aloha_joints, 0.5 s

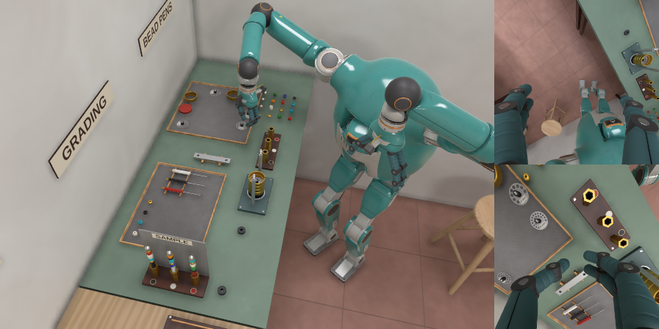R joints 79 107 -57 129 103 -82 -44, 358 -359 155, 1 -1 -100, 2 100 -1, 20, tips 0 -19 145, 12 18 146, -12 18 146. L joints 142 72 -80 87 -56 115 -36, 431 218 444, 0 0 -100, 0 -100 0, 126, tips 0 75 145, 12 -74 147, -12 -74 147. Torso joints 435. Base. Camera 1127 515 1222, -44 -49 -75, -76 65 2
[2.486, 1.254, -1.397, 1.524, -0.973, 2.002, -0.628, 1.00, 0.000, 0.075, 0.145, 0.012, -0.074, 0.147, -0.012, -0.074, 0.147, 1.370, 1.866, -0.986, 2.253, 1.802, -1.423, -0.772, 0.16, 0.000, -0.019, 0.145, 0.012, 0.018, 0.146, -0.012, 0.018, 0.146, 0.435, 0.000, 0.000, 0.000]

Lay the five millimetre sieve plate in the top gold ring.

[2.487, 1.253, -1.397, 1.523, -0.974, 2.003, -0.628, 1.00, 0.000, 0.075, 0.145, 0.012, -0.074, 0.147, -0.012, -0.074, 0.147, 1.214, 2.149, -1.243, 2.267, 1.757, -1.069, -1.109, 0.18, 0.000, -0.020, 0.145, 0.012, 0.019, 0.147, -0.012, 0.019, 0.147, 0.435, 0.000, 0.000, 0.000]
